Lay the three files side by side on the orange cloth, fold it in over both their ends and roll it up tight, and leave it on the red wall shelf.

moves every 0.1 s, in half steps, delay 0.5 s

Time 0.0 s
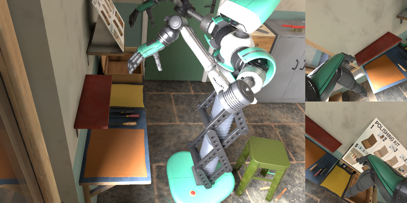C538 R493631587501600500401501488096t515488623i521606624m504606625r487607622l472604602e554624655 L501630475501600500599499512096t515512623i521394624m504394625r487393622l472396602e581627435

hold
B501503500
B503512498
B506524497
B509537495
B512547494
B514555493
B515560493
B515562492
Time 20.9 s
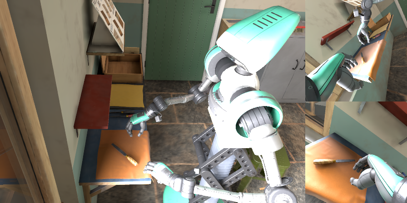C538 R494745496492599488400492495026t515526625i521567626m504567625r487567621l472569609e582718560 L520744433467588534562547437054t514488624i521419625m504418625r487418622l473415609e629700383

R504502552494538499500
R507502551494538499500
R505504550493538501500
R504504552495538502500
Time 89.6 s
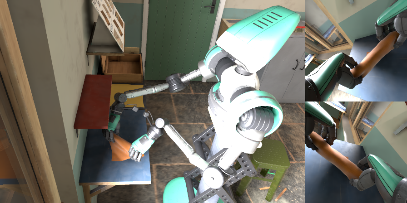C538 R467750489508599491454495411018t515523625i520558625m504554624r487551622l472552610e545697555 L497748465489599505580506560025t517474624i521432627m504437626r487443622l472441609e582718418

Rt500510499 Li500514497
Rt500510499i500494499
hold
Lt500488497r500501500l500501500
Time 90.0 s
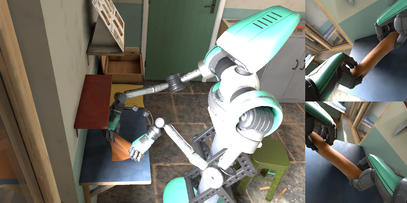C538 R467749490508599491454495411019t515521625i521557627m504553625r487549622l472550610e545697555 L497748465489599505580506560025t517474624i521432626m504437626r487444622l472441609e582718418

R507484505499504502500m500498500 L502484501499506502500
R519454517496516505500 L504454502496518505500
R531428530492526508500 L504428502493528506500t499490498m500504499
R535418535490530509500i500495499 L504416506492530508500m500504499
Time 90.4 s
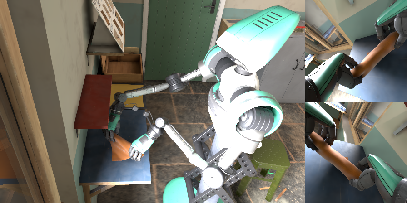C538 R467750490508599491454495411020t515520626i521557627m504552625r488548622l472549610e545697555 L497748465489599505580505560024t517474624i521432627m504438625r487444622l472441609e582718418

R535418536490530509500 L500416511492530508500e476484475
R530420537492528508500 L496420514494532508500i499513496r500501500l501501500e473482478
R527422538494528508500t500508499m500498500 L493422517494532508500m500504498e473482482
R527424538494530508500 L492424518496530509500m500504499e471484488
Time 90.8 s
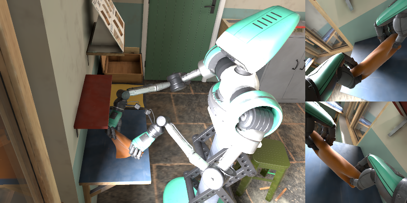C538 R469744492505599489448493415014t515524625i521555627m504552626r488548622l472549610e547699559 L497742465488599504584508554019t517470623i522434627m504439625r487444622l472442609e582717417

R529424540494530508500i499494498 L491422522495530511500t500492498l500501500
R529424540494530508500m501498499 L491422527495532511500
R528424542496530509500 L488422529495532511500t500492498i500511497r500501500
R526426541496528509500 L487426531498530510500
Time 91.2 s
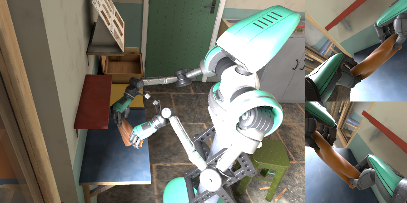C538 R475726499495598483431484429015t515524625i522555627m504552626r488548622l472549610e557700574 L496725467482598502593516533016t516469623i521435626m504441625r487445622l472443609e577714412

R519424536497526507500m500498499 L486424529499526506500m500502499l500501500
R509418525499518502500 L485418520499520502500i499511497
R496414516502512496500 L480414511502514496500t500492498r500501500
R483414510503510493500 L470414509502510494500m501502499e440452524
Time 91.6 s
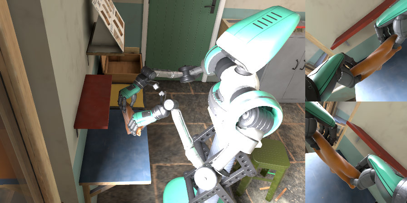C538 R480710508484597481419476447013t514525625i521555627m504551626r488548622l472549610e564699583 L494709472476597503596524511013t516468622i521437626m504443625r487445622l473444609e570711410

R466420507501510492500 L456422507501510494500t500491498m501503499e434434507
R449432507501508494500 L439434505501510494500i500511497l500501500e439430500
R436452503501508494500 L426452501502510494500e449430492
R425472498502510494500 L414472498502510494500r500501500e461442494
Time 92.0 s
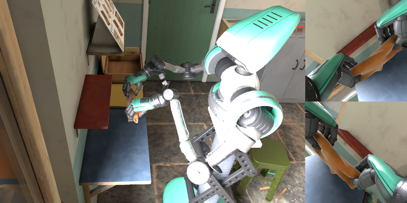C538 R483694515477596483412472461012t514525625i521554627m504550626r488548622l472549610e566696587 L491692477473596506596527495013t516468623i521437626m504443624r487446622l472445609e562706413

R426488495502508496500 L414490494502508494500t500490498e472458504
R435500494501504498500 L431502494502504496500t500491498m500503499e482472507
R445506496499502497500 L445506496501500498500e486472498
R450506496499500497500 L451508497501500498500e486470496
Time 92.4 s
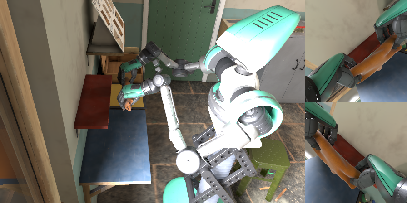C538 R475679516481597485409477467012t515525625i521554627m504550626r488548622l472549610e553689582 L480678479478597509597523488014t516469623i521438626m504443625r487447622l472445609e549693416

R452508495501500498500 L452510495501500498500t500491498i499510497e487472499
R450508496501500498500 L451510497501500498500e487470501
R450512496 L451512497499500497500t500492498e488470503
R450514496501500498500 L452514495501500498500e486474512
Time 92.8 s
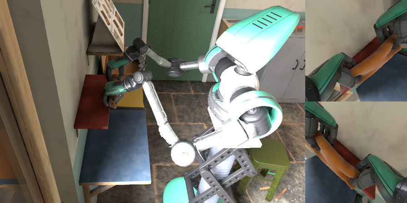C538 R460677516484598487406481471012t515525625i521554627m504550626r488548622l472549610e544684575 L464676478483598511597519484015t516470624i522438626m504443625r487448622l472446609e542683416

R460514496 L460514496501500498500i500509498
R477514497500500500500 L477512499
R491512501 L491508501m500503499
Lt500491498l500501500
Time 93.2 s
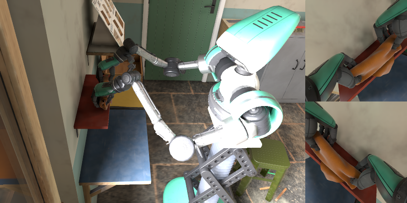C538 R450679515487598487406484471012t515526625i521554627m504550626r488548622l472549610e539681569 L454678477485598511597517484015t516471624i521438626m504443625r487448622l472446609e539677416

R498508499 Lt500492499i499508498
Lt500493499r500501500
Lt500494499
Li500507498m500502499
